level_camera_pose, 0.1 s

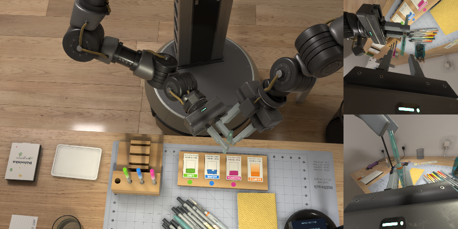R 142 1037 360, 60 0 -80, -80 0 -60, 13. L 143 942 365, -51 82 -26, 45 0 -89, 44. Camera 1221, -1 92 39, 100 1 0
R535759340560500420420500440013 L536736341449582474545500411044

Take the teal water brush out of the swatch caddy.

R535753340560500420420500440000
